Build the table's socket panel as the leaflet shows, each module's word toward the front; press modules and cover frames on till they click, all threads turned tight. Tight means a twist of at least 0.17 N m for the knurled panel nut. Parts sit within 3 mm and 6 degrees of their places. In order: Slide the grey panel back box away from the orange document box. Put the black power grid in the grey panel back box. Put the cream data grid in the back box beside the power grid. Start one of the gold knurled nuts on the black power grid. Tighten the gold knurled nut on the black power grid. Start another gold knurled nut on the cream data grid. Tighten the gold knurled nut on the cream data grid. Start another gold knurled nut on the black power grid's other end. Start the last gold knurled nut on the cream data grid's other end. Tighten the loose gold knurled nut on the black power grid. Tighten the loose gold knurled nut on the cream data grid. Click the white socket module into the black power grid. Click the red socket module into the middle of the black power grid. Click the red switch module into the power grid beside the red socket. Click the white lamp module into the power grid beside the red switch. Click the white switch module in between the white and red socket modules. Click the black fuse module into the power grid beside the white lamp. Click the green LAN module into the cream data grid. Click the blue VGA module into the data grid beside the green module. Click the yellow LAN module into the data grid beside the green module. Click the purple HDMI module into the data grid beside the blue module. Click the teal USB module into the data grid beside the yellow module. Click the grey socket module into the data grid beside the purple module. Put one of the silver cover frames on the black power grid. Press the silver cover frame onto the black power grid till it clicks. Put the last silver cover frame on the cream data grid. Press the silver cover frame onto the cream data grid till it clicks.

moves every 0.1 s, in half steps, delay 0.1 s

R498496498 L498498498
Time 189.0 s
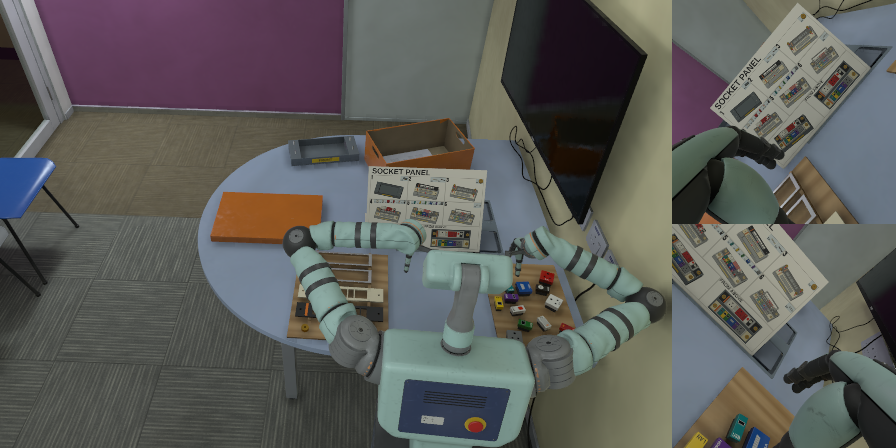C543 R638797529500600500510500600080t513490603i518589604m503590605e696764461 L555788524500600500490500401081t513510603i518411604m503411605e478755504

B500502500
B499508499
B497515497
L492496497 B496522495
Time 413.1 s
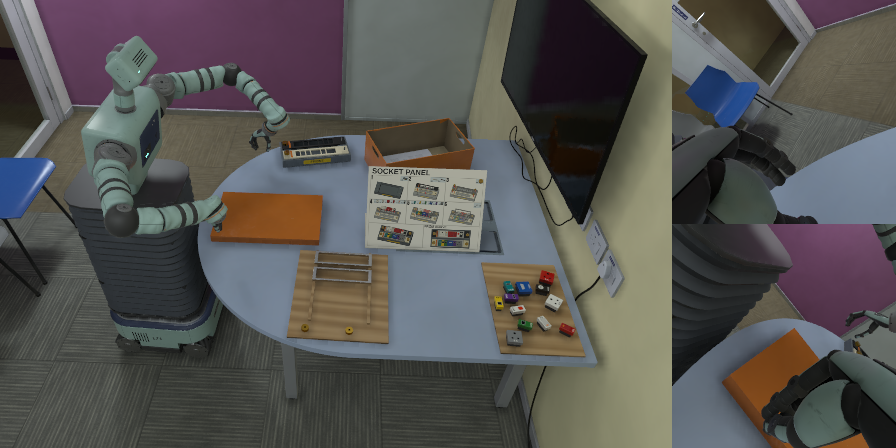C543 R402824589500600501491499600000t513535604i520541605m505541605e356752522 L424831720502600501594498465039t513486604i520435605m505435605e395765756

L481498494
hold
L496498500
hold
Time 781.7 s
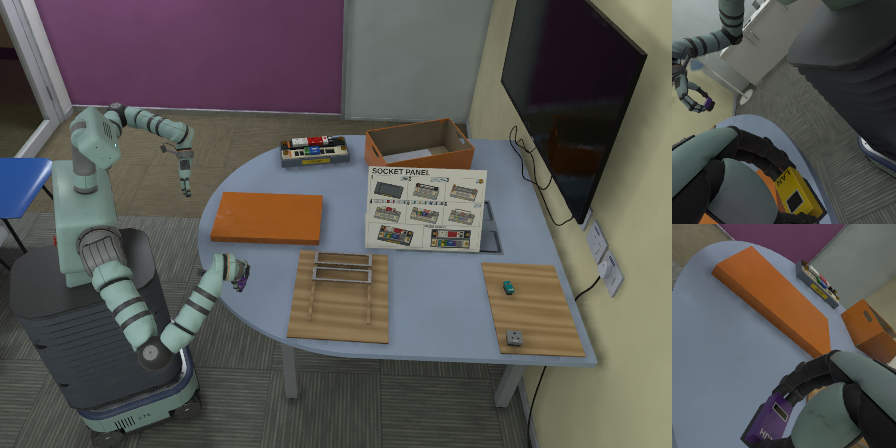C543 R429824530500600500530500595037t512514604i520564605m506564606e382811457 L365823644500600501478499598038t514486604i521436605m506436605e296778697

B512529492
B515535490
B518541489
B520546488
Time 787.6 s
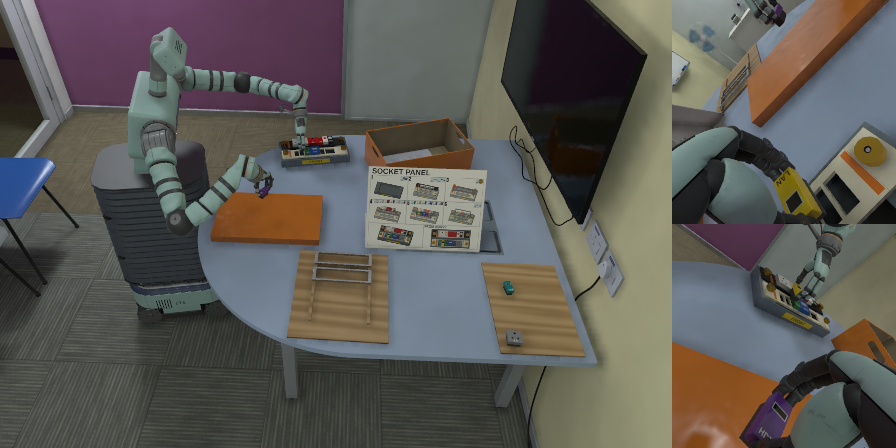C543 R436824643500600500553500585037t513514604i520564605m506564606e372810583 L467833732506600502484499599038t513486604i519435606m506436605e400793791

hold
hold
L498510500498502502500
L498524502496504504500
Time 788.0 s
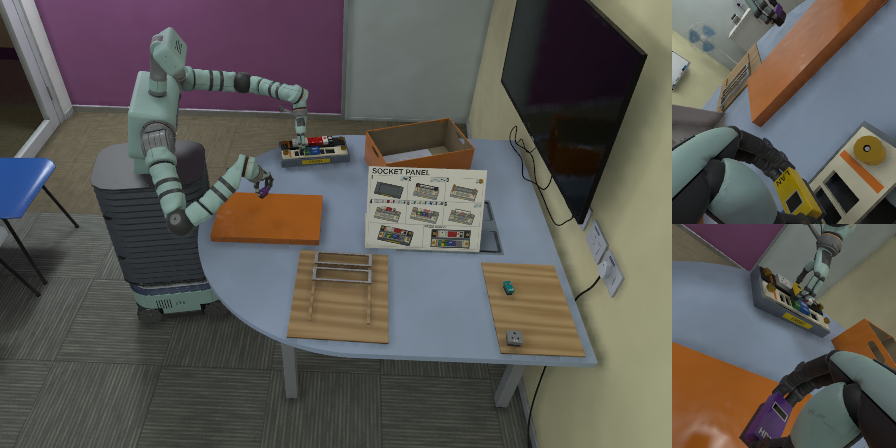C543 R436824643500600500553500585037t513514604i520564605m506564606e372810583 L467833732506600501485500599038t513486604i519435606m506436605e400793791

L498528502
L498522502
L496512502
hold
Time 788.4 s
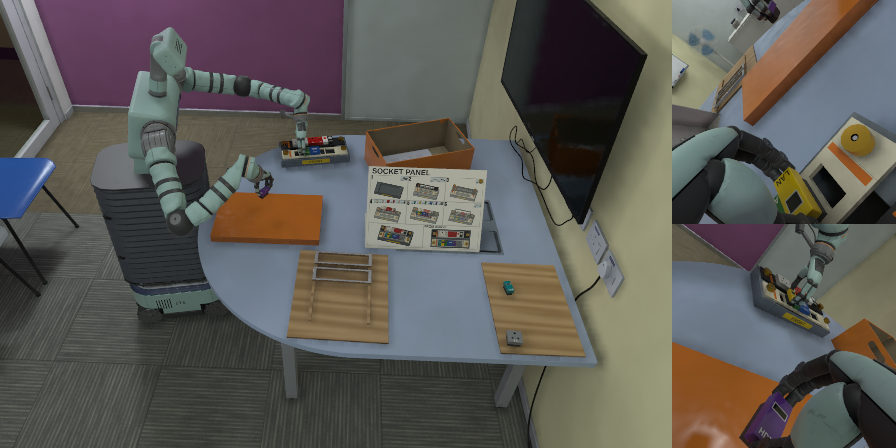C543 R436824643500600500553500585037t513514604i520564605m506564606e372810583 L467839732504600499486501599038t513486604i519435606m506436605e400797789

hold
hold
L502508502499500506500t504459483i499521495m499522492
L504518502499500512500t505457481i499523494m499523491
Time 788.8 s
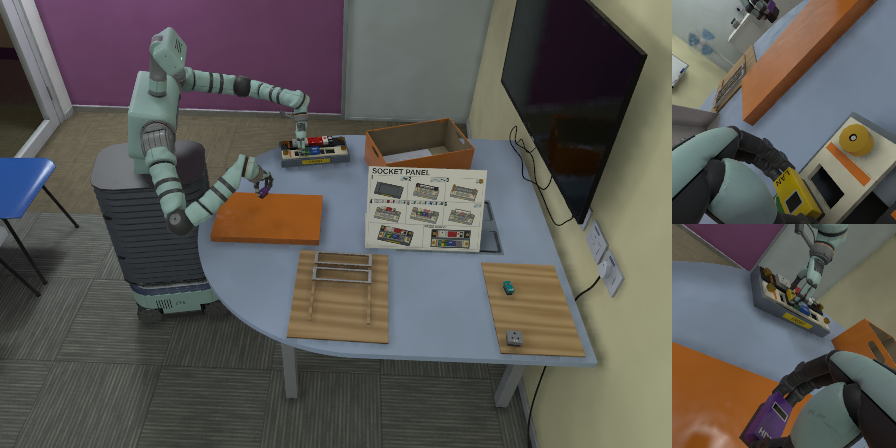C543 R436824643500600500553500585037t513514604i520564605m506564606e372810583 L467840732502600499486501599037t513486604i520436606m506436605e400797788

L500524500499500510500t505456480m499524491
L498526502
L496524502
L496516502i497523493m498523491
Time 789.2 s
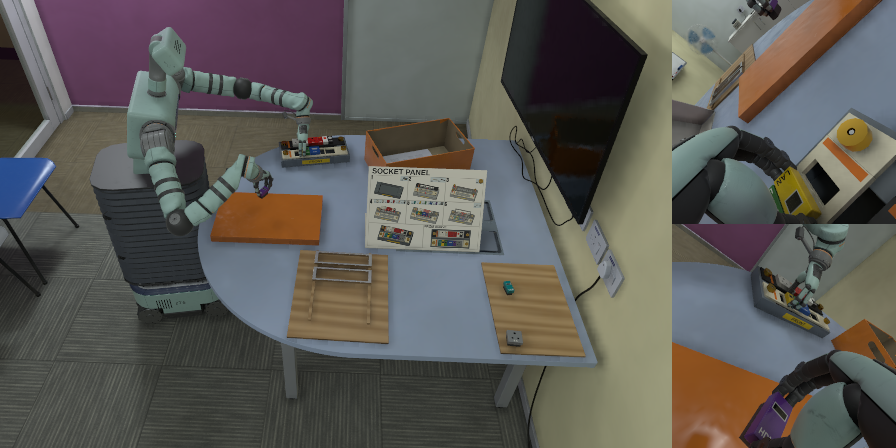C543 R435824643500600500553500585037t513514604i520564605m506564606e372811583 L467842732498600499486501599037t513486604i521436606m507436605e401797785

L498504502
L498492502
L496490502
hold
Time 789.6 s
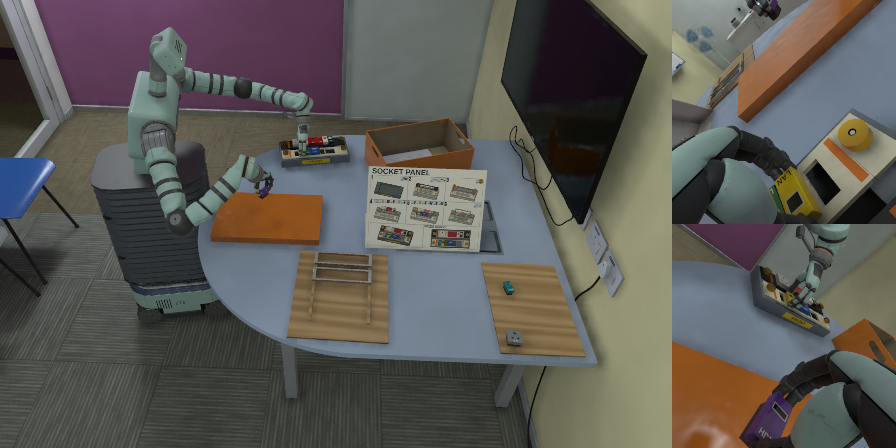C543 R436824643500600500553500585037t513514604i520564605m506564606e372811583 L468842732498600499486500599037t513486604i521436605m507436605e401797785

hold
L496492502
Lt503465487i497518495m498518494
L496494502t501487498i499506499m499506499
L496496502t500501500i500499500m500499500
Lt500501500i501499500
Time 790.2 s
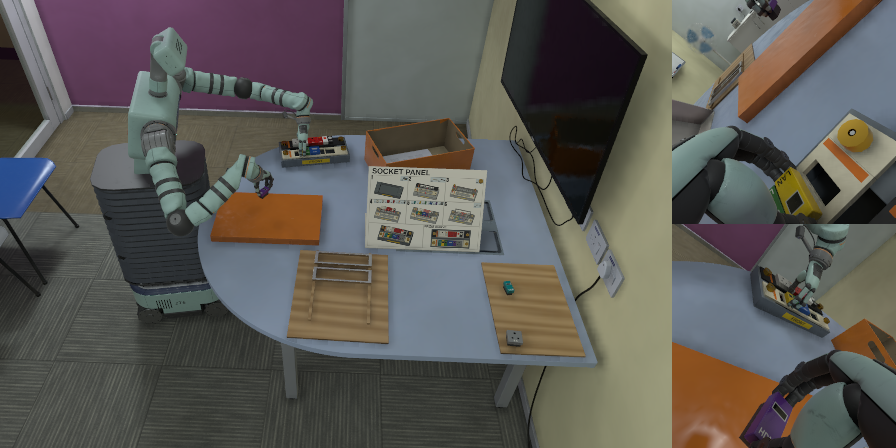C543 R436824643500600500553500585037t513514604i520564605m506564606e372810583 L468842732498600499486501599039t512487604i521435605m506435605e401797786

L496494502t500501500i500499500m501499500
L498476502t500502500i500498500m501498500
L496454504t501505499i500495500m500495500
L485440508t501509500i500491500m499490500
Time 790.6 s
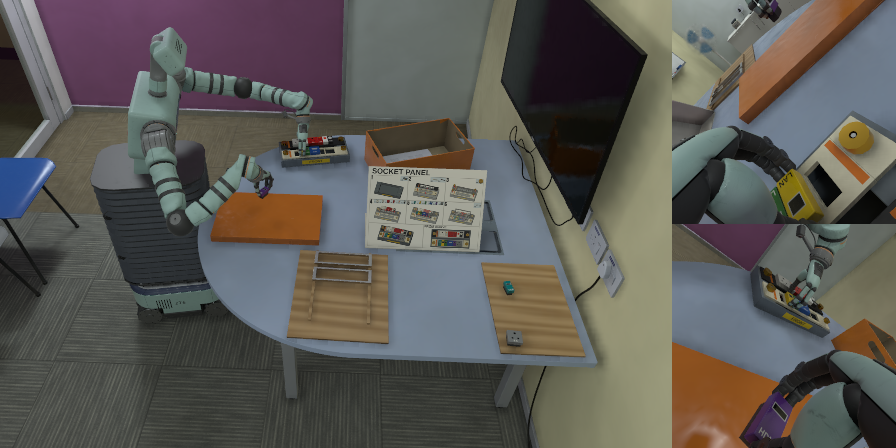C543 R436824643500600500553500585037t513514604i520564605m506564606e372810583 L468838732498600499486501599044t512490605i521433606m507433605e401795787

L470440517500502500500t500505500i499494500m499493500
L445456530500504500500t500502500i499499500m499498500e477486564
L423476544500506500500t500498500m499502500e459496582
L410488553498508500500
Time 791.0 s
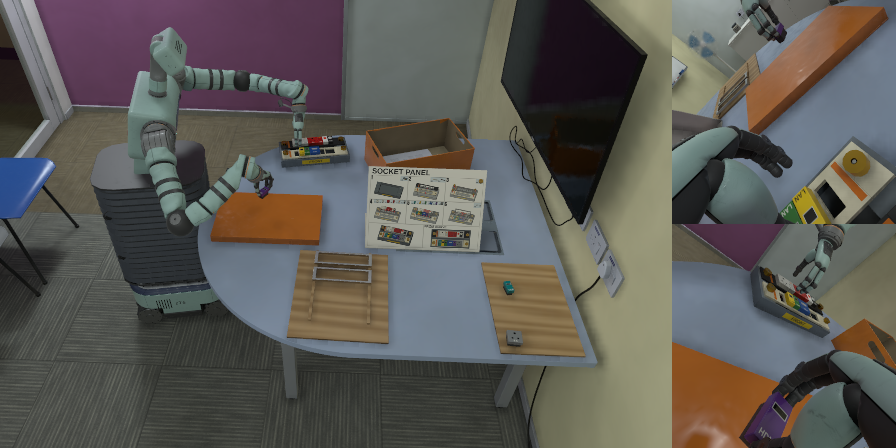C543 R436824643500600500553500585037t513514604i520564605m506564606e372811583 L459828737499600500488500599056t513495604i520427606m506426605e396792801

L408490555498508500500
L406494555500508502500
L406492553500508502500
L404492552500506502500
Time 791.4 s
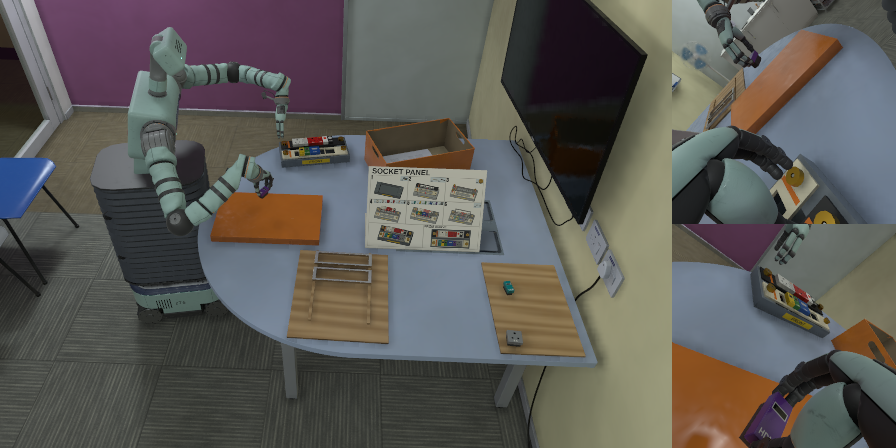C543 R436824643500600500553500585037t513514604i520564605m506564606e372811583 L442827747501600499492501600054t513494604i520428606m505427605e385792815

L404492554500506502500
L406492555500508502500
L406494553502508502500
L408494551502508502500
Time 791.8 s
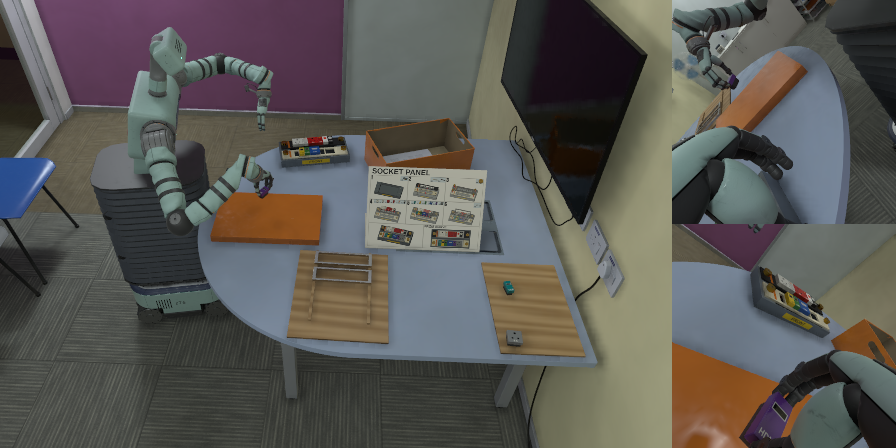C543 R436824643500600500553500585037t513514604i520564605m506564606e372811583 L419825760501600499498501600054t513494604i520428606m505427605e363787832

L415492547500508504500
L432494539
L453496527500504502500
L474498513
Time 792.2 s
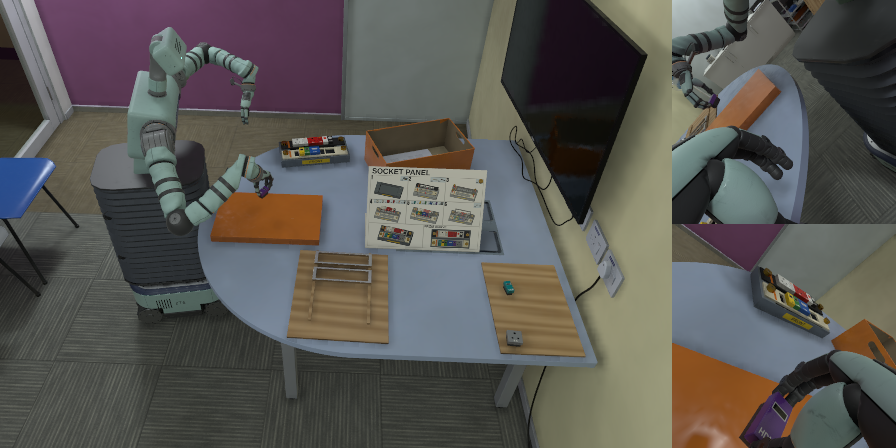C543 R436824643500600500553500585037t513514604i520564605m506564606e372811583 L404824768501600500501500600054t513494604i520428606m505427605e350781837

hold
L498498502
hold
B500500501
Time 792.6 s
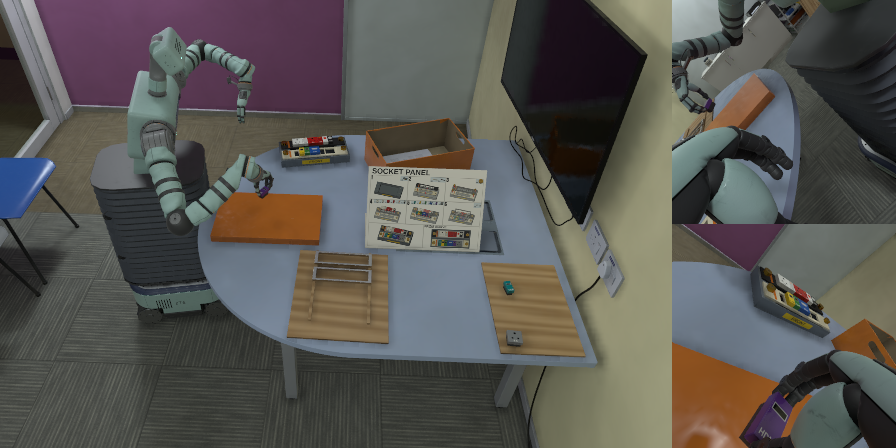C543 R436824643500600500553500585037t513514604i520564605m506564606e372811583 L401824770500600500503500600054t513494604i520428606m505427605e347779838

B500500507
B500500520
B501500534
B501500547
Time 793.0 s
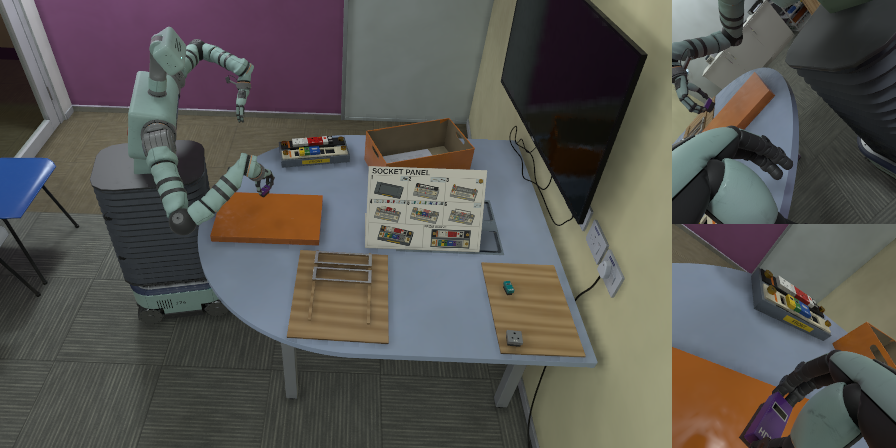C543 R438824648500600500549500587037t513514604i520564605m506564606e379811587 L398824774500600500499500600054t513494604i520428606m505427605e339779840

B501500557
B501500565
B501500570
B501500572
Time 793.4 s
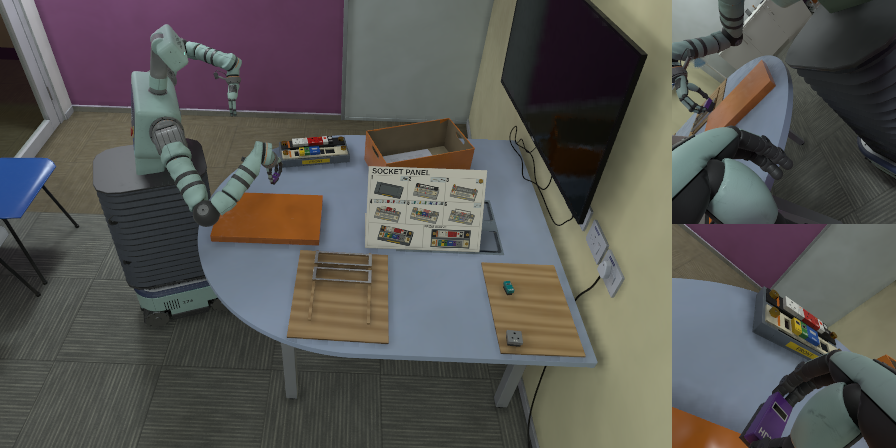C543 R446824668500600500535500594037t513514604i520564605m506564606e395810597 L386824786500600500483500599054t513494604i520428606m505427605e320779842

B502500571
B502500566
B501500559
B500500550
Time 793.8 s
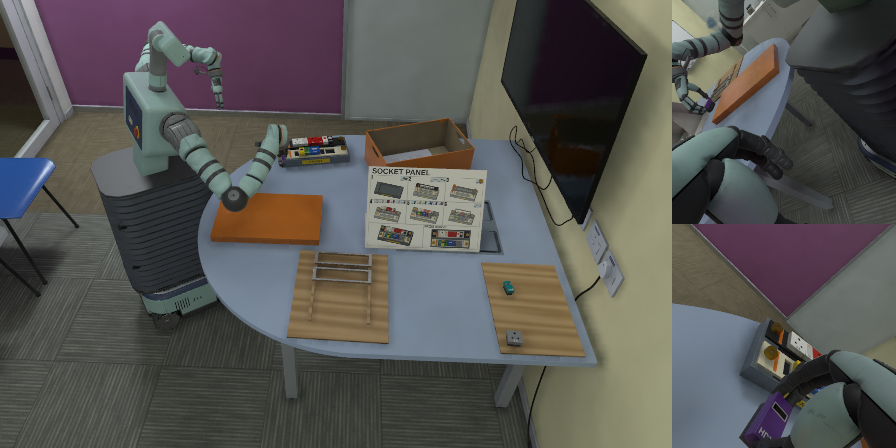C543 R451824700500600500513500599037t513514604i520564605m506564606e420810620 L365824800500600500461500592054t513494604i520428606m505427605e285779838

B500500538
B501500524
hold
hold
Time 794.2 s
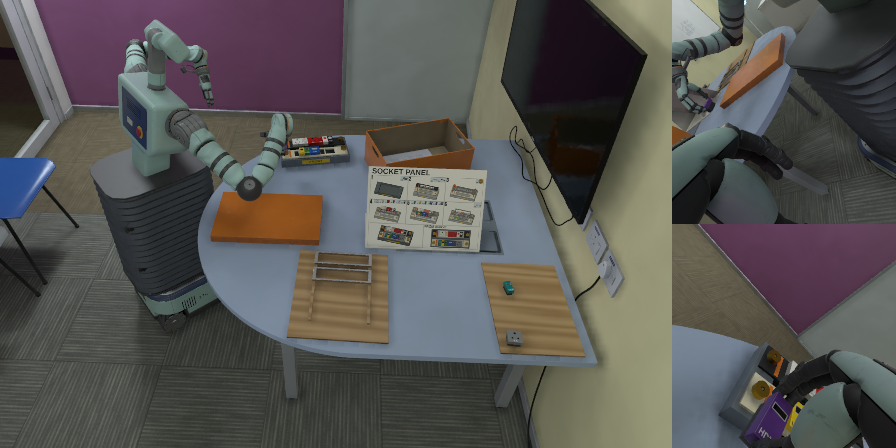C543 R450824712500600500503500600037t513514604i520564605m506564606e426810629 L355824804500600500452500588054t513494604i520428606m505427605e275778836

hold
hold
hold
hold
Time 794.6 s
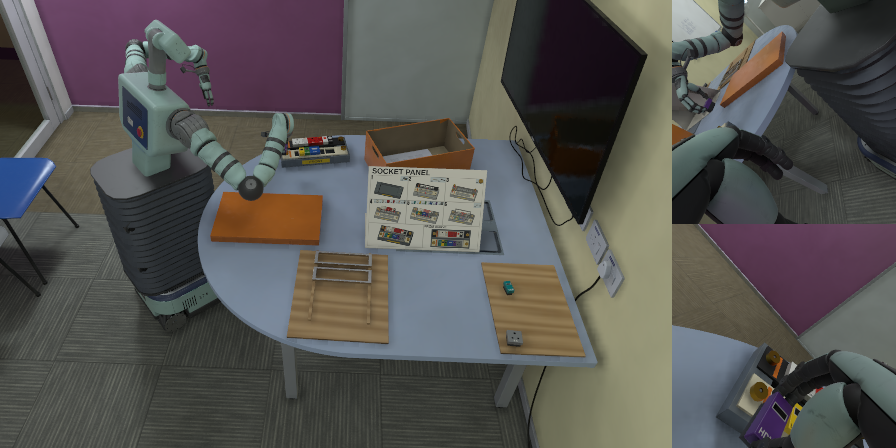C543 R450824713500600500503500600037t513514604i520564605m506564606e426810629 L356824805500600500452500588054t513494604i520428606m505427605e275778836

hold
R513500507500498500500
R532502519500496502500
R551504529500494502500t503538486
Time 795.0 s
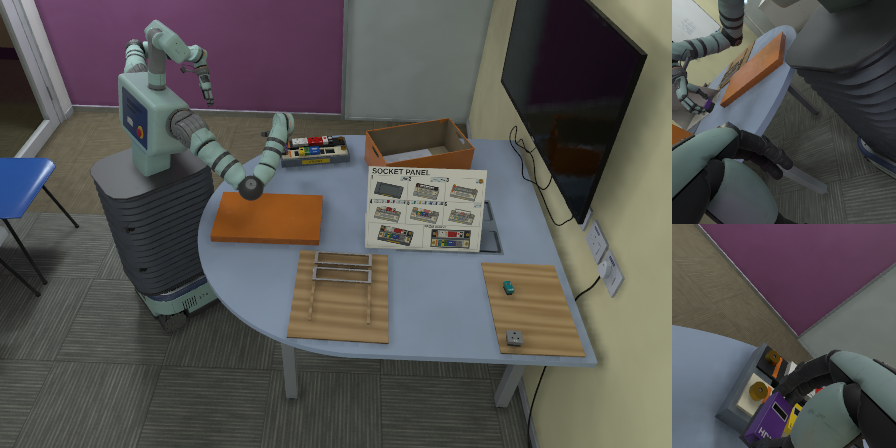C543 R453824714500600500502500600037t513514604i520564605m506564606e428810632 L356824805500600500452500588054t513494604i520428606m505427605e275779836

R564506539500490502500e534506564
R574508544500490502500e536506578
R578510546500490502500e536500582
R579510548502490502500e535494588
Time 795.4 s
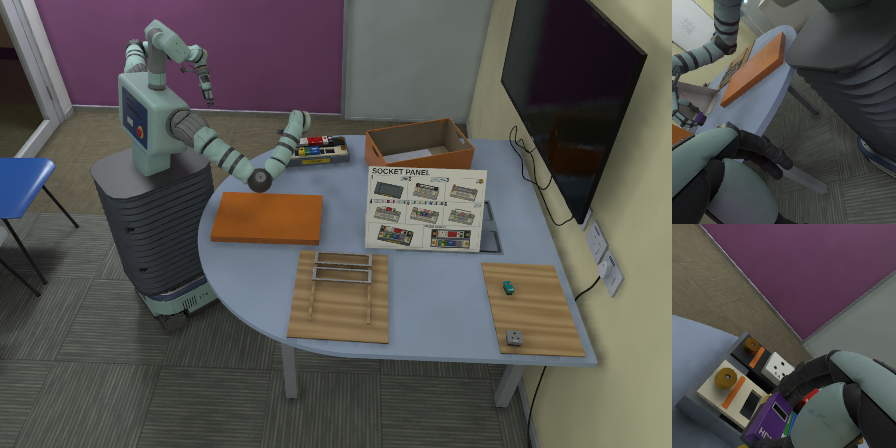C543 R468827723496600499495501600037t513514604i520564605m506564606e436810647 L356824805500600500452500588054t513494604i520428606m505427605e275778836

R578508546502490500500e531490592
R572508544500490500500
R562512539500492500500
R543516527500494498500
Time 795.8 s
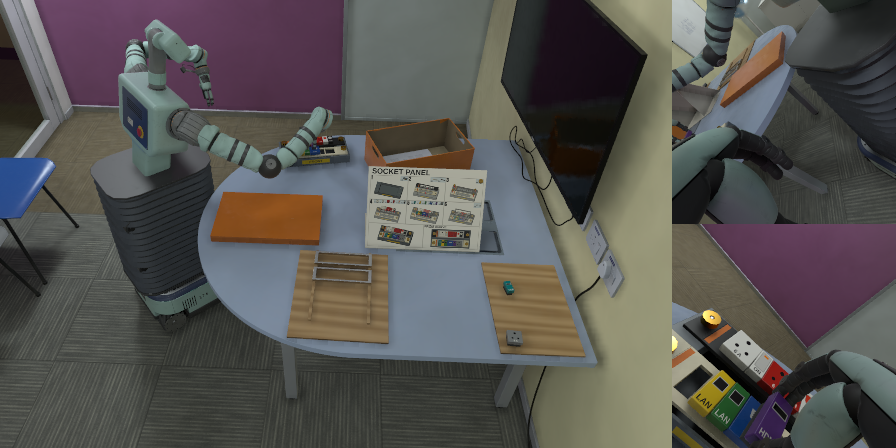C543 R483829732494600499487500599037t513514604i520564605m506564606e441808662 L356824805500600500452500588054t513494604i520428606m505427605e275778836

R526516517
R511510507
R502502500500500498500
hold
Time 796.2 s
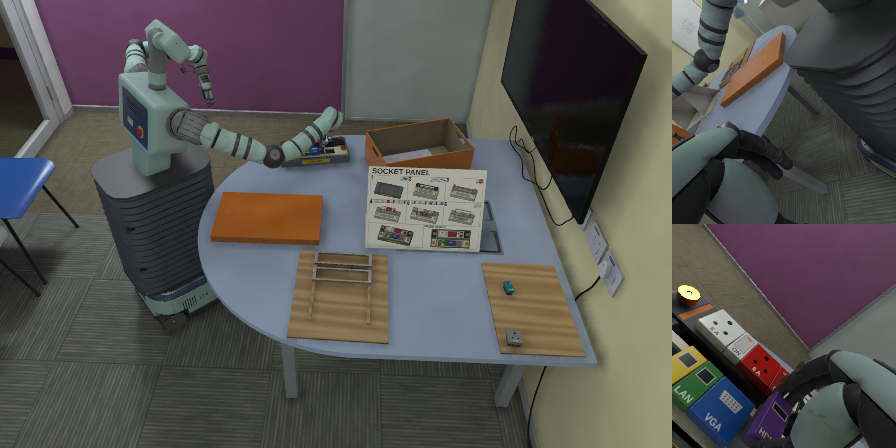C543 R490833736494600499484500599037t513514604i520564605m506564606e443806671 L356824805500600500452500588054t513494604i520428606m505427605e275778836

R498496498
hold
hold
R500510498502498498500
R500522496502498496500
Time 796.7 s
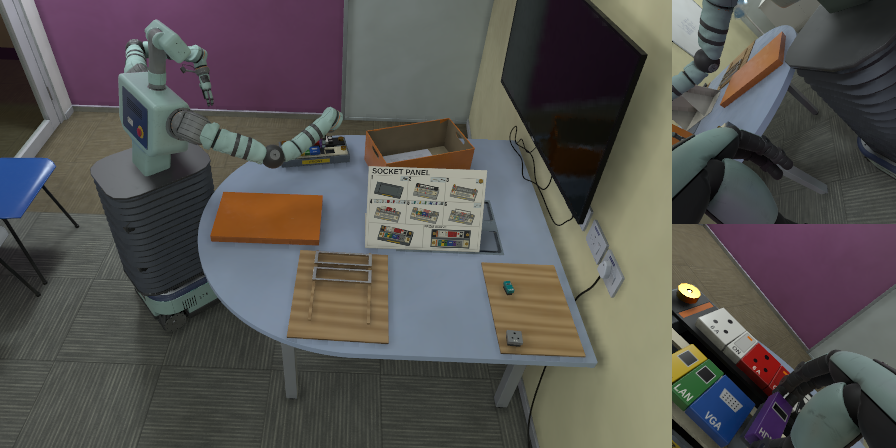C543 R490833736494600499484500599037t513514604i520564605m506564606e443806671 L356824805500600500452500588054t513494604i520428606m505427605e275778836

R498526496
R498522500
R498514500
hold
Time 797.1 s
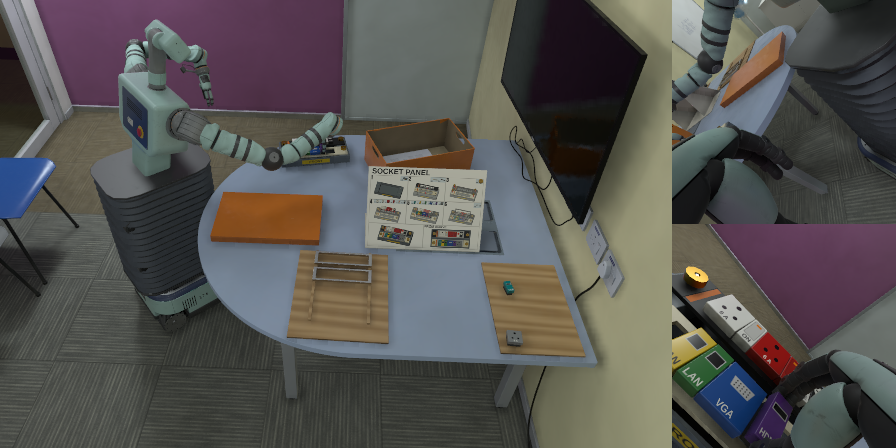C543 R490839736496600500483500599037t513514604i520564605m506564606e441808671 L356824805500600500452500588054t513494604i520428606m505427605e275778836

hold
hold
R496510498503500494500t504541483i498478494m499478492
R494520497503500488500t505544480i497477493m499477491
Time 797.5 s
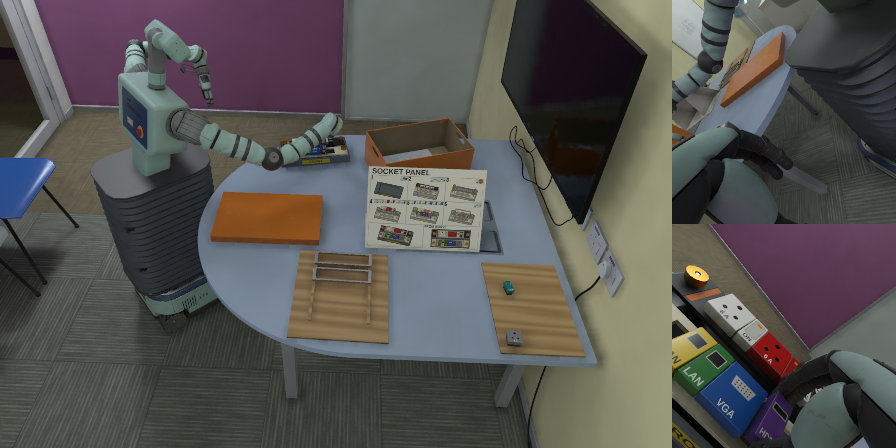C543 R490839736496600500483499599037t513514604i520564605m506564606e441809671 L356824805500600500452500588054t513494604i520428606m505427605e275778836

R494524497501500490500i497476493
R496526498t505545479
R500524498m499477491
R500516498t505545480i499477493m499476490
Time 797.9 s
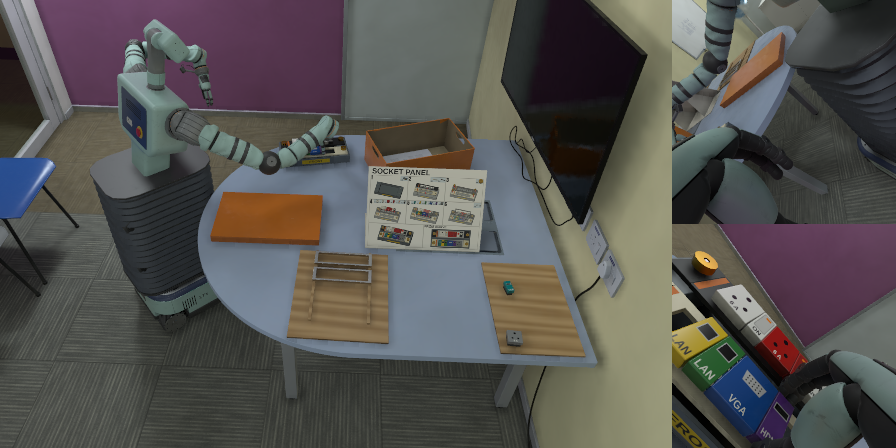C543 R489842736502600501483499599037t513514604i519564605m506563605e439812669 L355824805500600500452500588054t513494604i520428606m505427605e275779836

R500504498
R500492498
R498490498
hold
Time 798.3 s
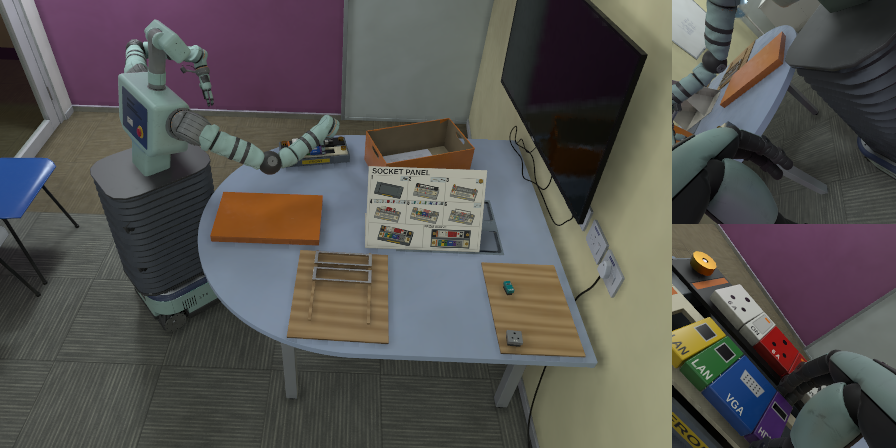C543 R490842736502600500483500599037t514513604i520563605m507563605e440812669 L356824805500600500452500588054t513494604i520428606m505427605e275779836

hold
hold
R498494498t503536488i498482496m498482494
R498496498t501513498i499494499m499493498
Rt500499500i500501500m500501500
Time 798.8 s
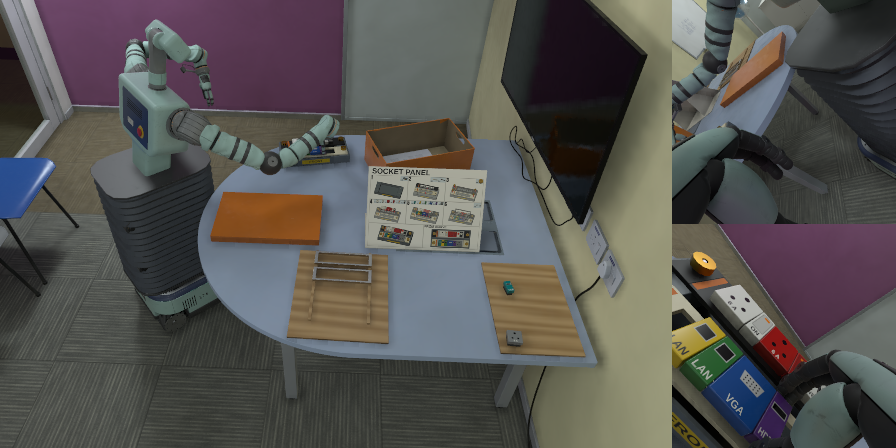C543 R490842736502600501483500599038t513513604i520564605m507564606e440812669 L356824805500600500452500588054t513494604i520428606m505427605e274778836

R498494498t500499500i500501500
R498476498t500499500i500501500m501501500
R498456498t500498500i500502500m501501500
R498450498t500495500i500505500m500505500
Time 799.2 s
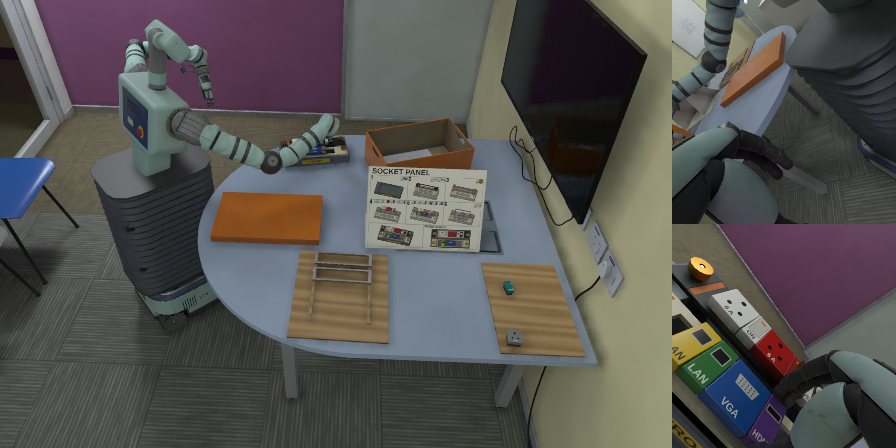C543 R490839736502600501483499599042t513511604i520566605m507566606e440811668 L356824805500600500452500588054t513494604i520428606m505427605e275778836

R498454498t500491500i500510500m499510500
R498472498t500494500i500507500m498507500
Rt499497500i500503500
Rt499500500m499500499
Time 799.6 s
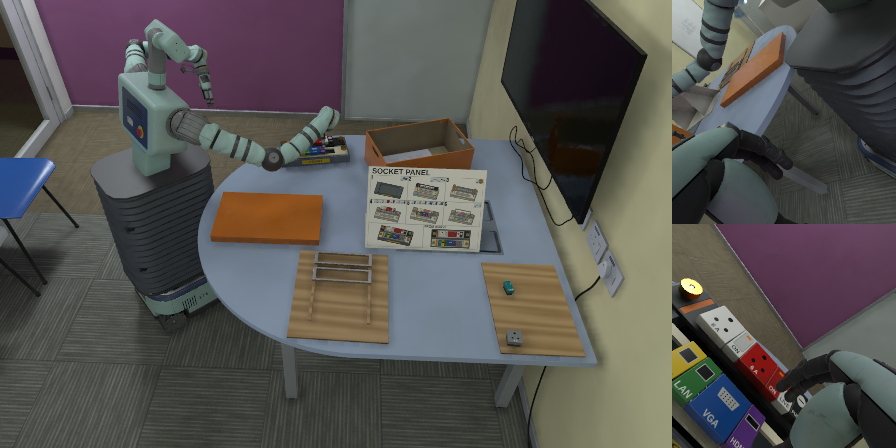C543 R490831736502600501483500599057t513504605i520574606m506574606e442807668 L356824805500600500452500588054t513494604i520428606m505427605e275778836

Ri500499500
Rt500501500
hold
R498496500t500501500
hold
R496496500
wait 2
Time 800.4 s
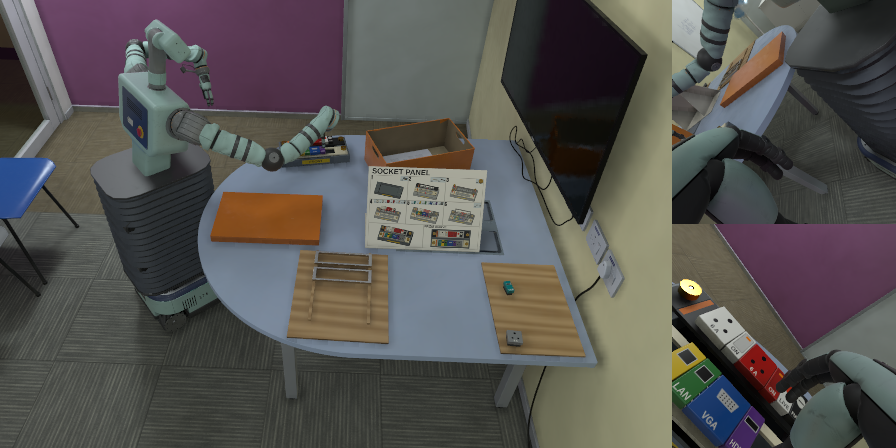C543 R489831736502600501483500599056t513505605i520574606m506573605e442807668 L356824805500600500452500588054t513494604i520428606m505427605e275778836

hold
B499499501
B494496501
B487493502
B481489504
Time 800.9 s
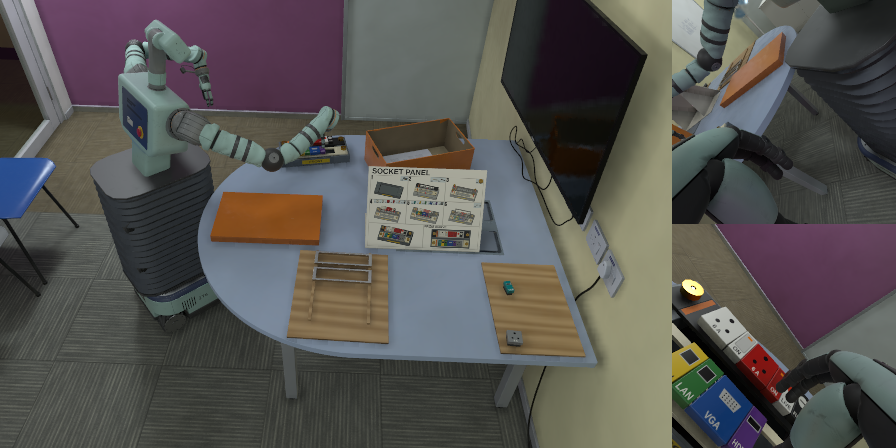C543 R488832735502600500483500599056t513505605i520574606m506573605e441807665 L354824803500600499451501587054t513494604i520428606m505427605e273778832

B475484505
R499496494 B468480506
B463478508
B458475509
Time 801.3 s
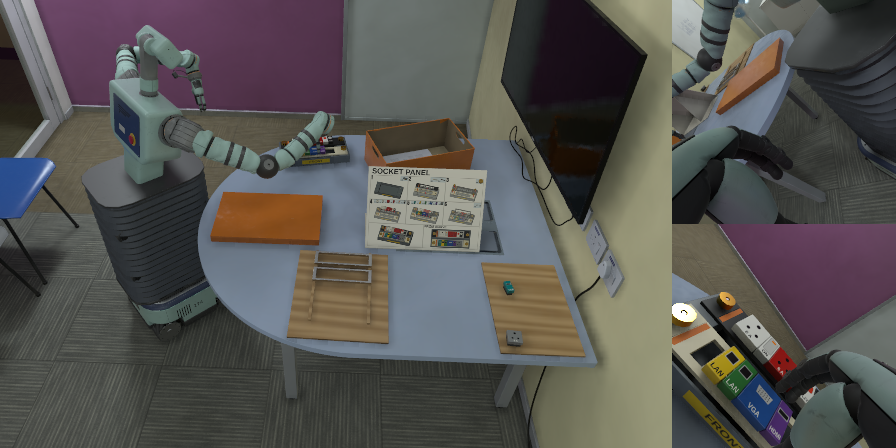C543 R483831724502600501481500598056t513505605i520574606m506573605e438807656 L348824790500600500450500587054t513494604i520428606m505427605e268778822

B454471509
B450469510
B446467511
B443465512
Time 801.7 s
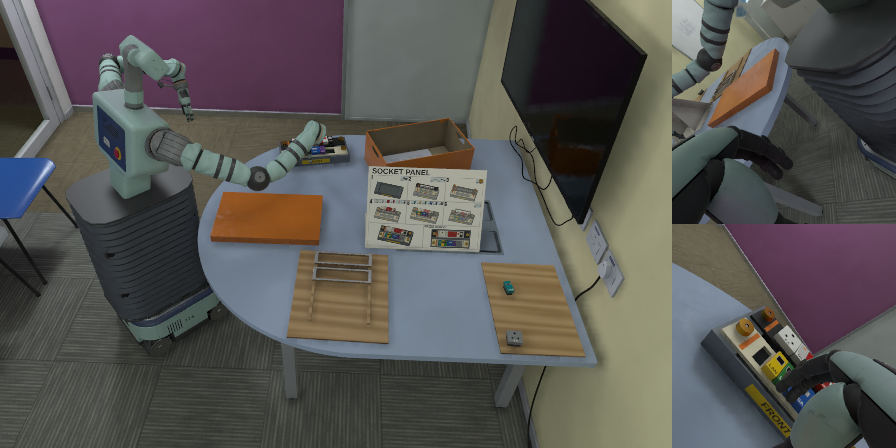C543 R473831703502600501478500598056t513505605i520574606m506573605e430807632 L336824765500600500447500585054t513494604i520428606m505427605e253778791

B442464512
B441463512
B439462512
B440463512
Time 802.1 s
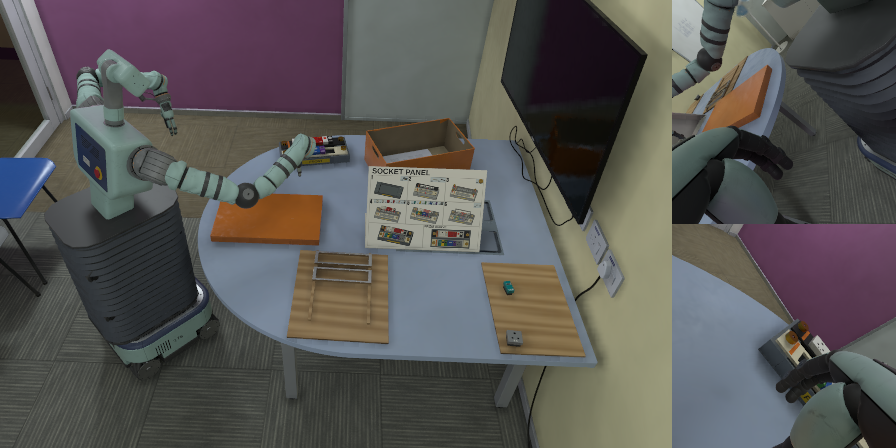C543 R464831683502600501475500597056t513505605i520574606m506573605e424807614 L325824740500600500444500583054t513494604i520428606m505427605e243778768

B441464512
B443465512
B445466511
B448468510
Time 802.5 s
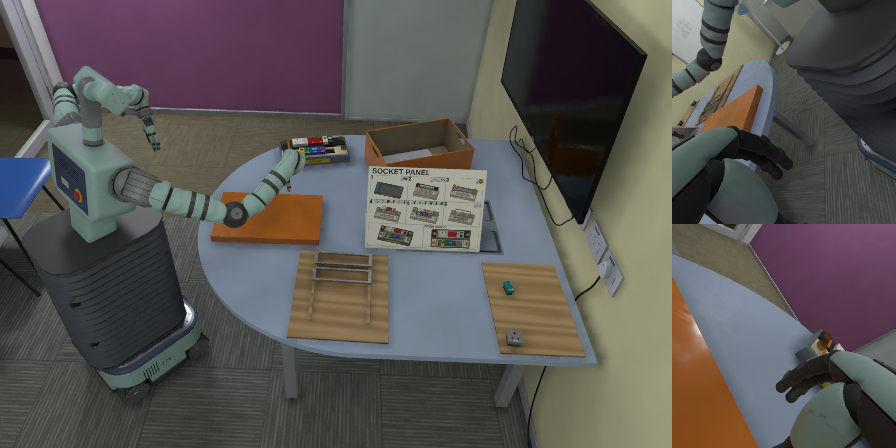C543 R455831659502600501471499596056t513505605i520574606m506573605e417807589 L314824711500600500441500581054t513494604i520428606m505427605e231778736

B452470510
B456473509
B461477508
B467480507
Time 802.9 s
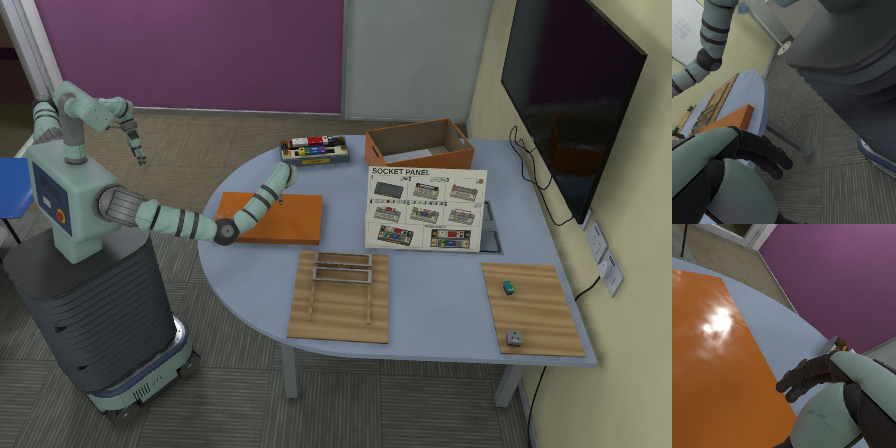C543 R448831639502600501468499595056t513505605i520574606m506573605e411807565 L305824686500600500439500579054t513494604i520428606m505427605e220779704

B473483506
B478486504
B484490503
B492495502
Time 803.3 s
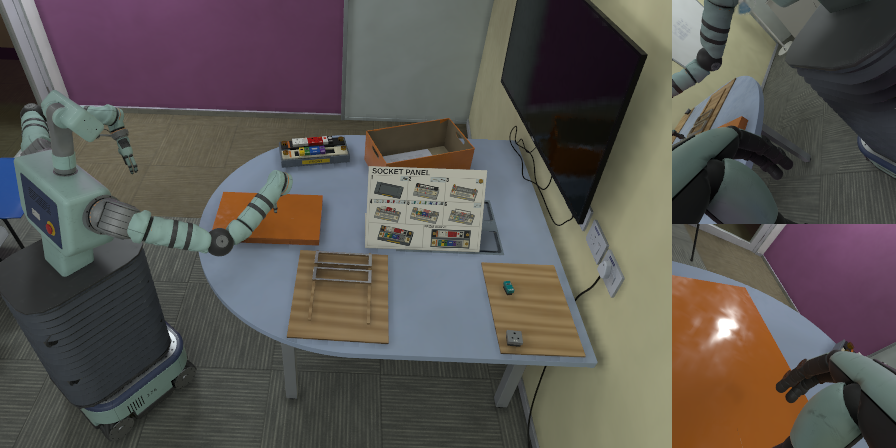C543 R445831630502600501467499594056t513505605i520574606m506573605e410807556 L302824675500600500438500578054t513494604i520428606m505427605e217779694

B497498501
B498495501
B497489502
B496482503
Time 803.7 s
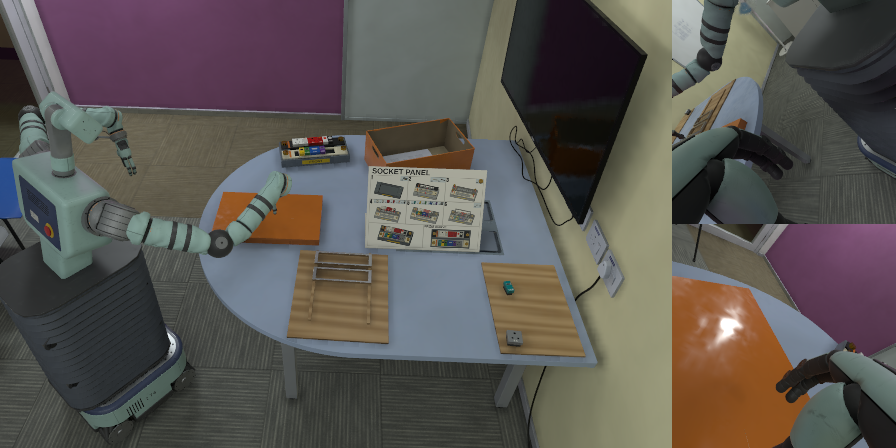C543 R445831629502600501467500594056t513505605i520574606m506573605e410807554 L301825674500600499437501578054t513494604i520428606m505427605e216779690

B494475504
B491468505
B490462506
B489456508
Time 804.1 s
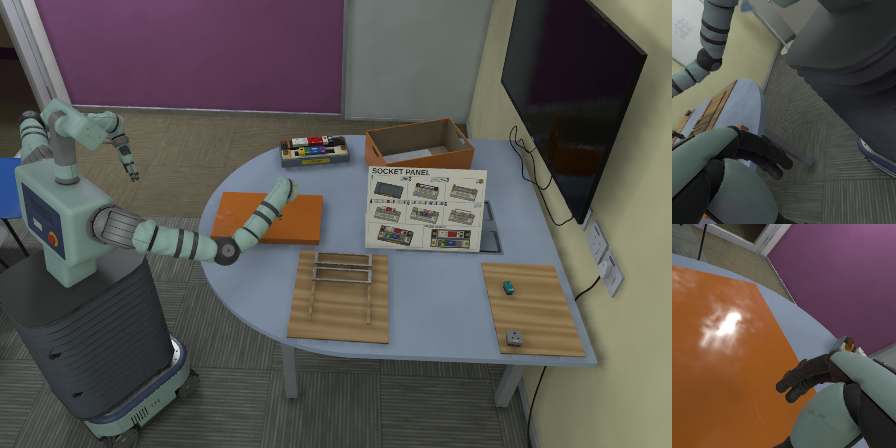C543 R451831620502600501465500594056t513505605i520574606m506573605e416807546 L307824663500600500436500577054t513494604i520428606m505427605e221778680

B487451509
B485446509
B484442510
B484439511
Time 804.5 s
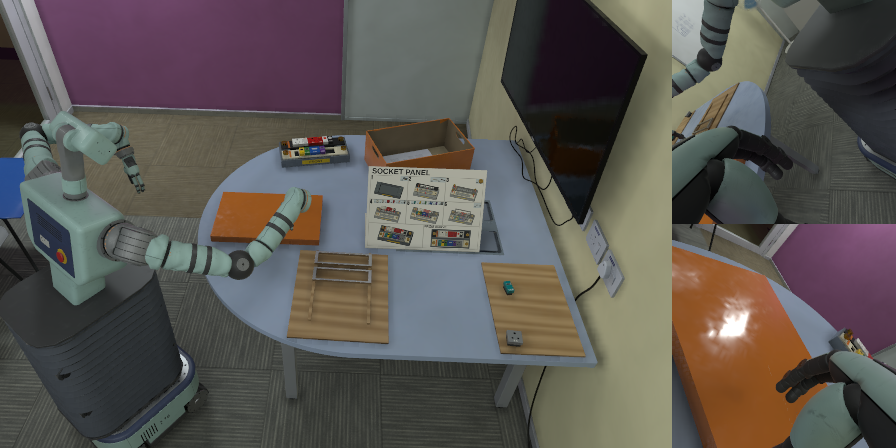C543 R463831606502600501463500593056t513505605i520574606m506573605e429807531 L317824644500600500434501575054t513494604i520428606m505427605e230778660

B483436511
B482433511
B482432512
B482431512
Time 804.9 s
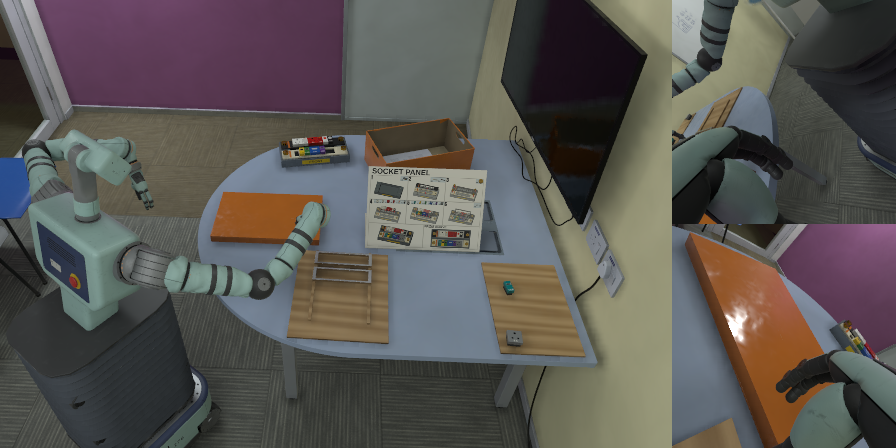C543 R480831585502600501459500591056t513505605i520574606m506573605e451807507 L333824618500600500431500573054t513494604i520428606m505427605e247778628

B482431512
B482432512
B482433511
B482434511
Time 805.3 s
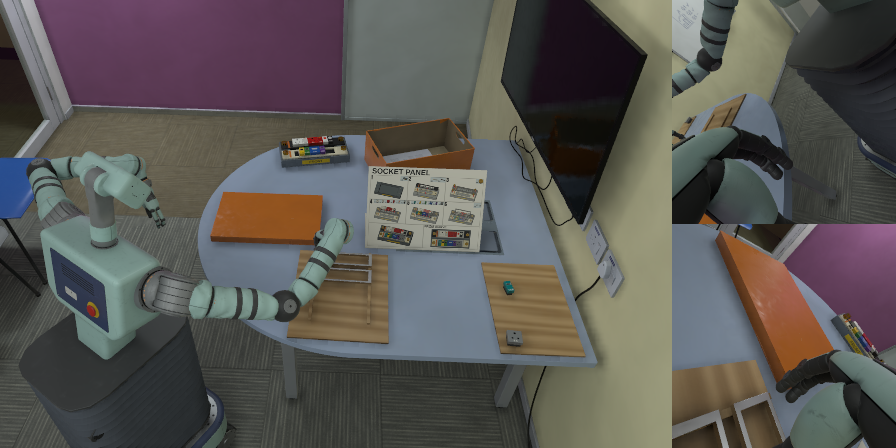C543 R495831569501600501456499590056t513505605i520574606m506573605e466807492 L347824597500600500429500570054t513494604i520428606m505427605e258778607

B483437511
B485441510
B486445509
B486450509
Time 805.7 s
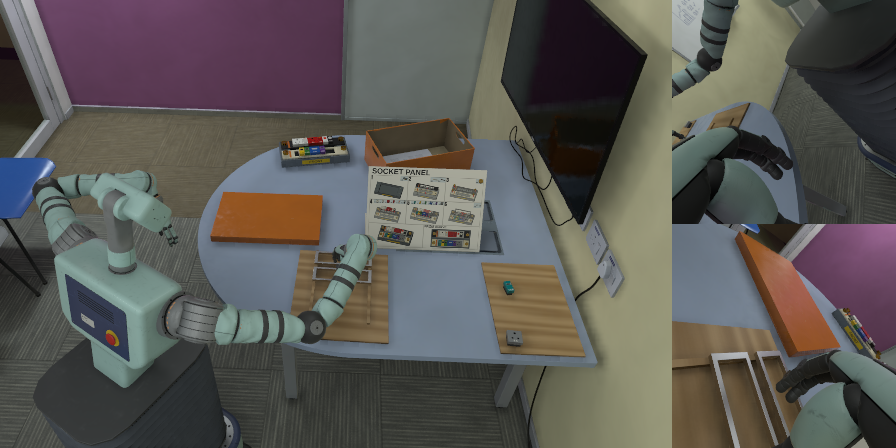C543 R511831552501600502453499588056t513505605i520574606m506573605e484807475 L362824575500600500427500568054t513494604i520428606m505427605e273778583

B488455508
B489460507
B491465506
B493472505
